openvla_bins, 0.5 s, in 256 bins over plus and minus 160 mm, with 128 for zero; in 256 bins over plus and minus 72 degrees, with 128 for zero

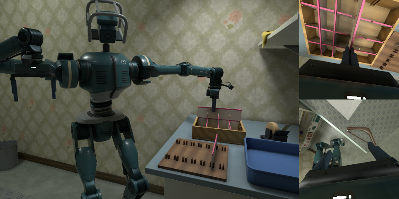R -416 -10 758, -2 98 18, -86 8 -51, 110. L 367 57 1192, -1 98 18, -32 17 -93, 3. Base. Camera 1180, 2 -98 -18

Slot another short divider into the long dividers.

128 128 128 128 128 128 255 129 130 132 128 127 127 0 128 128 128
